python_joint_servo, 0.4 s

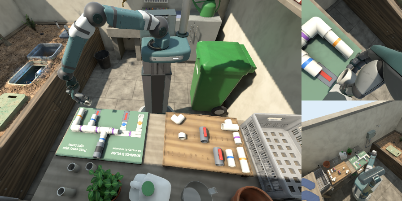R joints 67 63 78 39 30, 301 -494 996, 8 60 -80, -11 -79 -61, 35, tips 15 22 124, 24 72 125, 7 72 125. Torso joints 877. Base. Camera 877 -55 1732, -61 0 -79, 2 100 -2
arm.servo_j([1.172, 1.095, 1.366, 0.686, 0.532])
arm.gripper.move(0.035)
arm.move_thumb(0.015, 0.022, 0.124)
arm.move_index(0.024, 0.072, 0.125)
arm.move_middle(0.007, 0.072, 0.125)
torso.move(0.877)
base.move(0.000, 0.000, 0.000)

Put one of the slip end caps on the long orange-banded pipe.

arm.servo_j([1.230, 1.338, 1.002, 0.800, 0.465])
arm.gripper.move(0.021)
arm.move_thumb(0.016, 0.033, 0.122)
arm.move_index(0.023, 0.066, 0.124)
arm.move_middle(0.006, 0.065, 0.123)
